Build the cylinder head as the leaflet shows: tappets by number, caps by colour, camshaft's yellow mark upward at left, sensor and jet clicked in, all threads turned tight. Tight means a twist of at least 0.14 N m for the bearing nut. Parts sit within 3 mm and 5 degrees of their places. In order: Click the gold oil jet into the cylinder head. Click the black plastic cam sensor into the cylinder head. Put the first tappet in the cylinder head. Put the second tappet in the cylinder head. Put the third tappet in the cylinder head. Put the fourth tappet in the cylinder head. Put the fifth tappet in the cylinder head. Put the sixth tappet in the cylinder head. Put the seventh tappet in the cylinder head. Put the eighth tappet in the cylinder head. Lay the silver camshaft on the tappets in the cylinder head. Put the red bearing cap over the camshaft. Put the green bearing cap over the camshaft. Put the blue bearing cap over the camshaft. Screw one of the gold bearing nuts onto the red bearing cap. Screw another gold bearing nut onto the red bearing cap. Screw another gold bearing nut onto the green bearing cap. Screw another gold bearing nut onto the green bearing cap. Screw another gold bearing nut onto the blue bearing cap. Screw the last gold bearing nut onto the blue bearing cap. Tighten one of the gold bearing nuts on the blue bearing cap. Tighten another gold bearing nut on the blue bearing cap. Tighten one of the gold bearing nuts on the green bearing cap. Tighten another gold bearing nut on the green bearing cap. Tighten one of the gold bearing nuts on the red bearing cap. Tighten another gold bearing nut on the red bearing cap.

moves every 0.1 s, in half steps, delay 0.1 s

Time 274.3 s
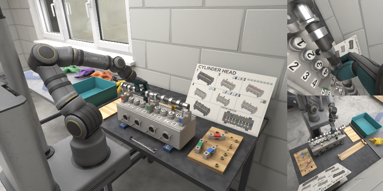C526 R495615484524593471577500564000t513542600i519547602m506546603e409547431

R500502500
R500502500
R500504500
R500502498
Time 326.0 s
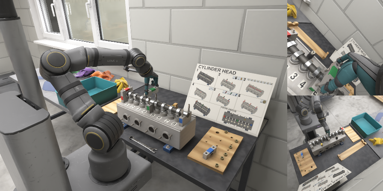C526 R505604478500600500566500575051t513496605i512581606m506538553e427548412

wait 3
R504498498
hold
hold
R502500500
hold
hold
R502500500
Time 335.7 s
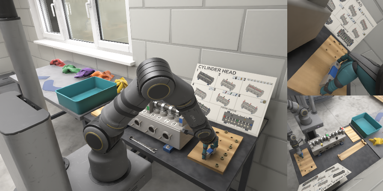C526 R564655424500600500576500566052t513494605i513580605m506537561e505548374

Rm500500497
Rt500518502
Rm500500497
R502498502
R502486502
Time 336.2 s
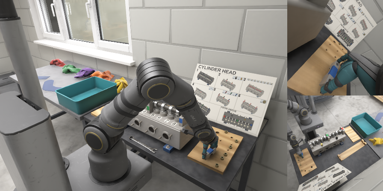C526 R564655424500600500576500565050t513496605i513580605m506537556e505548374

R498468504m500500498
R489440511500498500500
R478416522
R466398535500494500500t501516502m500501498
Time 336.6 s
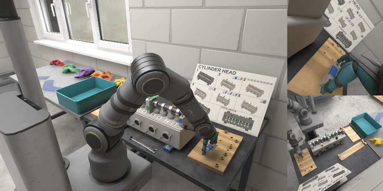C526 R562645426500600500575500566050t513496605i513580605m506537554e499543376

R459390543500492500500
R453388548500490500500
R453390546500492500500e397460548
R457410539498492502500e398468580
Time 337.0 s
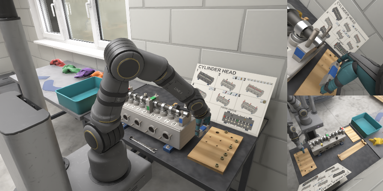C526 R554625434501600500572500570051t513496605i513580605m506538552e481534381

R464424535e398482608
R469428536500492502500e404498607
R467412541502492500500e403510593
R459402543502492500500
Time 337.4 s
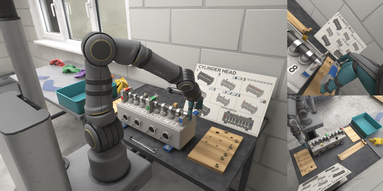C526 R547611441500600499569501573051t513496605i513580605m506538552e463532400

R459418541502494500500
R463452537502494500500
R478488524
R491512511
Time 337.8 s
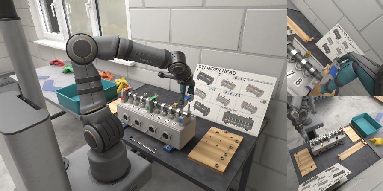C526 R540600447500600500566500575051t513496605i513580605m506538552e452535407

R500518502
R502516500
R502508500
R502504500
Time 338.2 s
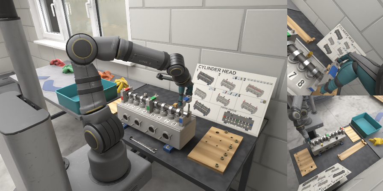C526 R540603448500600500566500575051t513496605i513580605m506538552e452535407

hold
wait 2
R502502500
R504504500
R504508500
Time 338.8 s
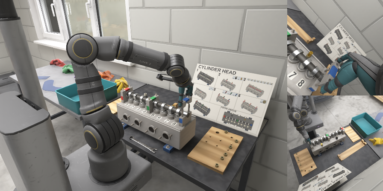C526 R540604448500600500566500575051t513496605i513580605m506538552e453535407

R504508500
R502508500
R502508500
R502508500
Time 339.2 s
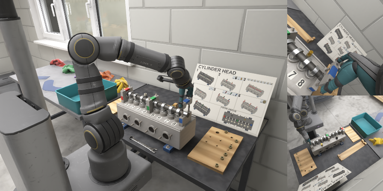C526 R540605448500600500566500575051t513496605i513580605m506538552e454535406

R502506500
R502506500
R502508500
R502512500
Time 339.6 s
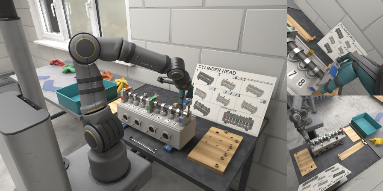C526 R541607448500600500566500575051t513496605i513580605m506538552e454534406

R500512500
R500514500
R500514500
R502514500
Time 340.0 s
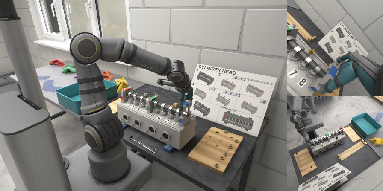C526 R540610448500600500566500575051t513496605i513580605m506538552e456534405

R502512500
R502512500
R502512500
R502512500
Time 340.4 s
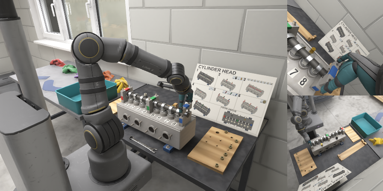C526 R541612448500600500566500575051t513496605i513580605m506538552e458534404

R502514500
R502514500
R500512500
R500510500
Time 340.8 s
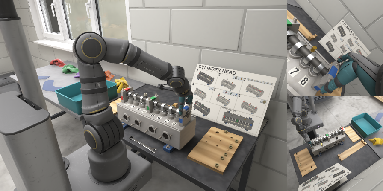C526 R541614448500600500566500575051t513496605i513580605m506538552e459533403

R502510500
R502508500
R502506500
hold
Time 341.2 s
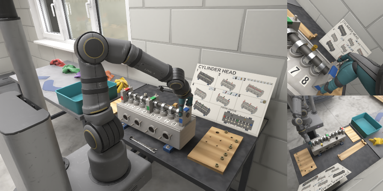C526 R541616448500600500566500575051t513496605i513580605m506538552e461533402

R500504500
hold
hold
R502500500
hold
hold
hold
R502500500
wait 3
R500502500t501513502i500485501
R500504500t501505501i500494501
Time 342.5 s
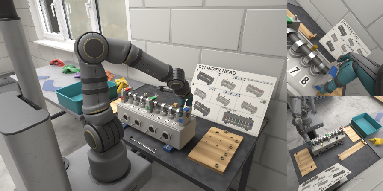C526 R541616448500600500566499575051t513496605i513580605m506538552e461533402

Rt500499500i500501500
R500502500
R500490500t499499500i500501500
R500476500t500499500i500501501
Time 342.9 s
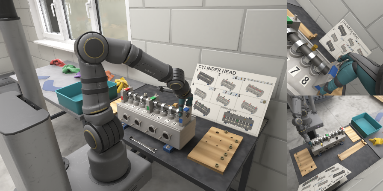C526 R541616448500600500566500575055t513493604i513582605m506538552e460533402

R502466502t500498499i500505499m500500501
R502464500t500497499i500506498m500499505
R502476500m500498506
Rm500499506
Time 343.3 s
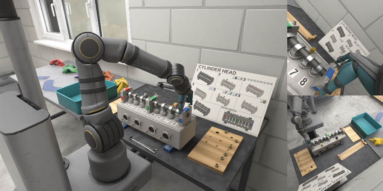C526 R541610448500600500566500575059t513491604i513588604m506537555e456534405

Ri500501500m500500505
hold
Rm500500503
hold
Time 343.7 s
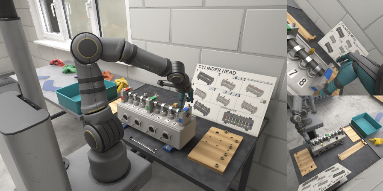C526 R541610448500600500566500575061t513490603i513589604m506536562e456534405

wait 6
R502484500t500506501i500494501
R504474496500504500500t500511501i500488502
R514484479500514500500t500515501i500484501
R527510460500526500500t500513500i500486500
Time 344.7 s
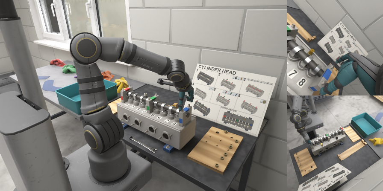C526 R541607448500600500566500575052t513495604i513583605m506536562e455534406

R536534447500536500500t500512500i500488500
R534544447500542502500t500512500
R532546449500546500500t500515499i501486499m500500499
R533548451498548500500t500501500i500498500m499500500
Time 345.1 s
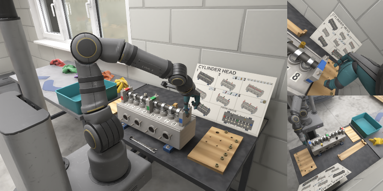C526 R546613438500600501582500558026t513513605i513566605m506536562e457535408

R533548451498548500500t500501500i500498500
R533548451500546500500t501516496i502483496m500500499
R532548449500546500500t500501500i499500500m500501500
R532548449500546500500i499504501
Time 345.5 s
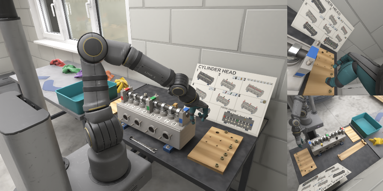C526 R552621430500600501595500531010t513523603i514554604m505536562e461536413

R535548451498546500500m500500501
R535548451500546498500
R533548451500546498500i500501500
R532548449500546500500
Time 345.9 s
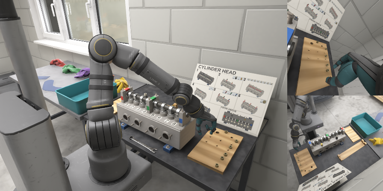C526 R558630421500600500600500502020t513517604i513562606m505537563e468541422

R533548451500546500500
R533548451500546500500
R527554456500540500500
R523558464498532500500
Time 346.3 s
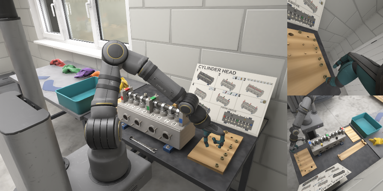C526 R563638413500600501597500477021t513516604i513562606m505537563e473548431

R514552477
R507540489500508500500
R502522498
R502512500
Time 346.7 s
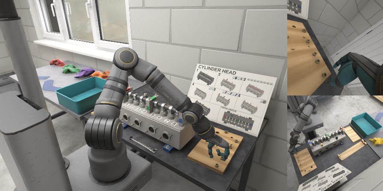C526 R566648408500600500593500463021t513516604i513562606m505537563e482555435

R502506502
hold
hold
hold
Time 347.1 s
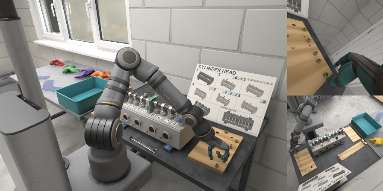C526 R566649408500600500593500463021t513516604i513562606m505537563e482555435

R500510500t500503500i500496500
R500522500t500505500i500494500
R500530500t500505500i500494500
R500530502t500504500i500494500
R500524502t500504500i500494500
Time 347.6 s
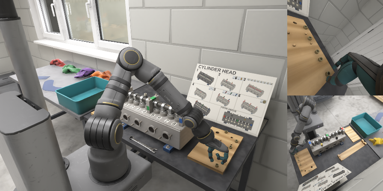C526 R566653408500600500593500463014t513521604i513557606m505537562e486554432

R500518502t500504500i500494500
R500510500t500504500i501493500
Rt500504500i501493500
Rt500504500i501493500
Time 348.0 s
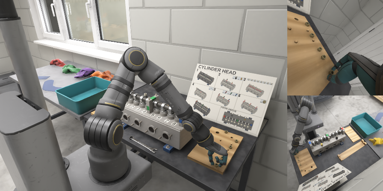C526 R566656408500600500593500463006t513525604i513550606m505537562e489553430

Rt500501500
Rt500505498i501493497m500500499
Rt501509497i502490496m500500497
Rt501513496i502489495
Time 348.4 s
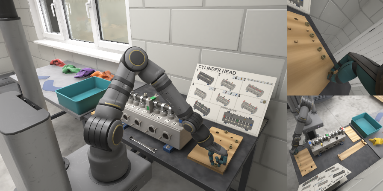C526 R566656408500600500593500463004t513525605i514546606m505537562e489553430

R502498500i501490496m500500497e496504506
R502484500i501489496m500500497e480512524
R500464500e460516535
R500430500500496500500m500500497e442506532
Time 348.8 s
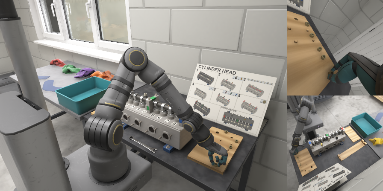C526 R566655408500600501593501463003t513526604i513547606m505537558e486554433

R500404500500492500500e435492517
R500380502500482500500e435472495
R498372504500474500500m500500498
R491368511500468500500
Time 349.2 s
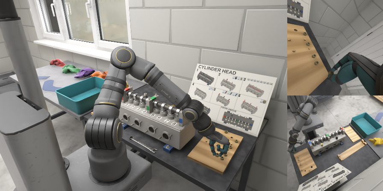C526 R566640408500600501595500468003t513526604i513547606m505537556e477553435

R481374519500464500500
R467382537498462500500m500501498
R454394554498460500500e416486478
R441414573500462500500
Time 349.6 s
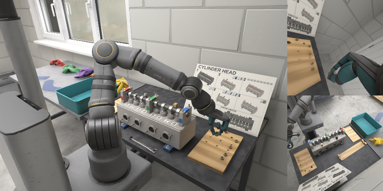C526 R562614413500600500600500492004t513526604i513547606m505537554e460544427

R430436585500462500500
R421460594500462500500
R417476598500460500500
R415488602500460502500
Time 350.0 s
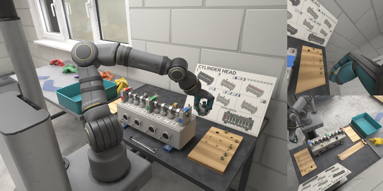C526 R549603428501600500599499516004t513526604i513547606m505538553e444546424

R415494602500460502500
R413498603500460502500
R413498601500460500500
R415498601502462500500
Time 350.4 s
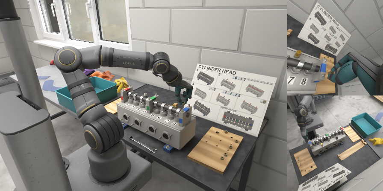C526 R533602447500600500592500540004t513526604i513547606m505538553e432549420

R415498602502462502500
R415498602500462502500
R415496602500460502500
R415498601500460500500
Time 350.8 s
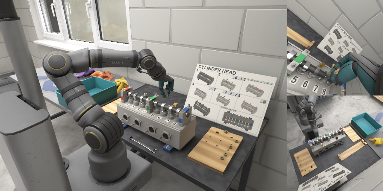C526 R517602465500600500580500561004t513526604i513547606m505538553e426551416

R415498601502460502500
R415498601502462502500e496500496
R415496601500462502500e502500504
R415496601500462500500e505500510
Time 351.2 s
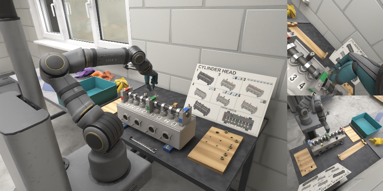C526 R501601484500600500562500578004t513526604i513547606m505538553e424551414

R415496601500462500500e511500513
R417496600502466502500e512504521
R419498598502470502500e510512529
R428504588502480502500e504520534
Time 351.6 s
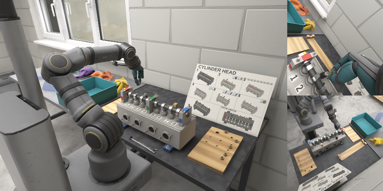C526 R485601502500600499543501590004t513526604i513547606m505538553e426552418

R441512571502488500500
R465520545
R486524521
R500520506
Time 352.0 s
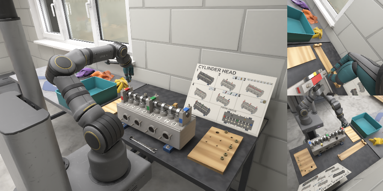C526 R474603514500600500536500593004t513526604i513547606m505538553e426556422

R502514500
hold
R502504498
hold
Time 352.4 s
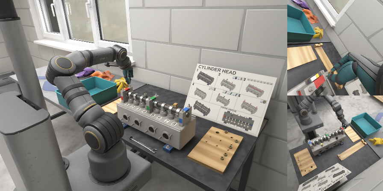C526 R474606514500600500536500593004t513526604i513547606m505538553e426556422

hold
Rt502512497
hold
hold
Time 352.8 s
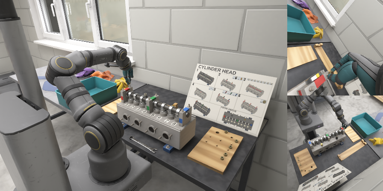C526 R474606514500600500536500593004t513526604i513547606m505538553e426556422

hold
hold
R504498500
hold
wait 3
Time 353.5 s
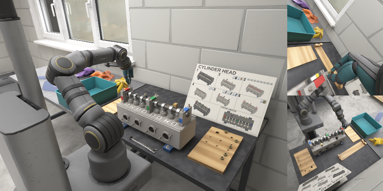C526 R475606514500600500536500593004t513526604i513547606m505538553e426556422

R504502500
R506504502
R506506502
R504506502
R502508502
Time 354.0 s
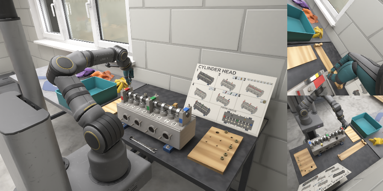C526 R475607514500600500536500593004t513526604i513547606m505538553e426556423

R502508500
R502510500
R502508500
R502508500
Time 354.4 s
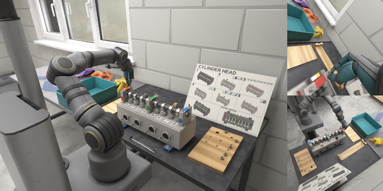C526 R475608515500600500536500593004t513526604i513547606m505538553e426556423

R504506500
R504506498
R502506500
R502504500
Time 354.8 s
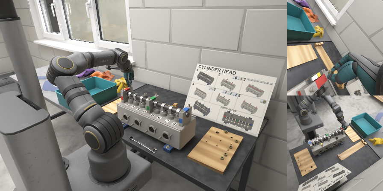C526 R475610515500600500536500593004t514527604i513547606m505538553e426557423

R502504500
hold
hold
R502500500
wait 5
Rt500507498i501493497
Rt500501500i500499500
Rt500499500i500501500
Rt500499500i500501500
Rt500498500i500502500
R504498500t500498500i499503500
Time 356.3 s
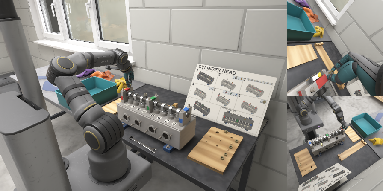C526 R475610515500600500536500593006t513525605i513548606m505538553e426557423

R503496510500498500500t500493499i499510499m500499502
R503494520m500498504
R502494524t500497500i500506500m500499506
R501496518i500502500
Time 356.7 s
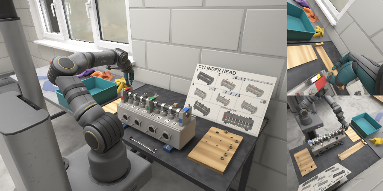C526 R475610516500600500535500594015t513519604i513556605m505537555e427557425

R503498516t500504500m500500503
R507500516t500507500m500500502
R513500513t500509499m500500502
R519498511t499511499m500500502
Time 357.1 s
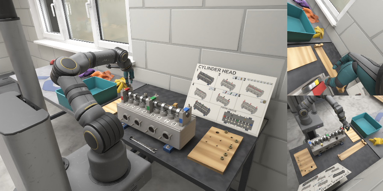C526 R475610520500600500535500594023t514512605i513558605m505536560e428558428

R522498504t498513498m500500502
R524498498t495513498
R522500494t492510498
R518500493t490506499
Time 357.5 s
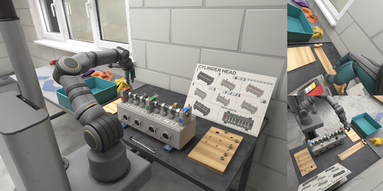C526 R476610521500600500535500594013t520522604i513558605m505536562e429558428

R494500500t492500500
Rt499496501
R490498505t502494501
hold
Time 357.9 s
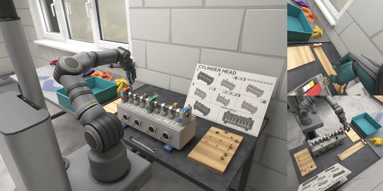C526 R477610521500600500535500594008t509527603i513558605m505536562e429558428

Rt503493501
R506500494t503493501
R513502487500500502500t503492501
R516502479
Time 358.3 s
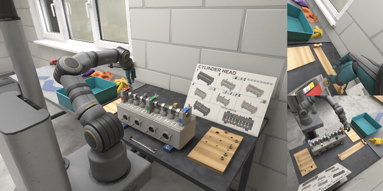C526 R477609521500600500535500594009t512525604i513558605m505536562e429558428

R512502477t500490502
R502502478t497488503
R493500482t497485503
R485500489t499486502
